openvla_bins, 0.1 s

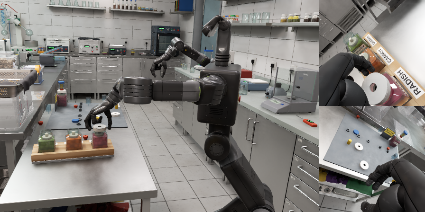R -4 -193 1778, -5 96 26, -100 -6 3, 30, tips 15 25 125, 24 69 126, 6 69 125, -10 40 66, -21 39 60. L -275 97 1309, -4 96 27, 99 0 15, 72, tips 15 -3 124, 23 -90 126, 6 -91 125, -10 -40 66, -22 -39 60. Base. Camera 585, 5 -96 -26

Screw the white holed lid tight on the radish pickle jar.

128 128 128 128 128 128 80 128 128 128 128 128 128 128 128 128 128 128 128 128 128 128 128 128 128 129 101 121 192 128 128 128 128 128 128 128 128 128 128 128 128 128 128 128 128 128 128
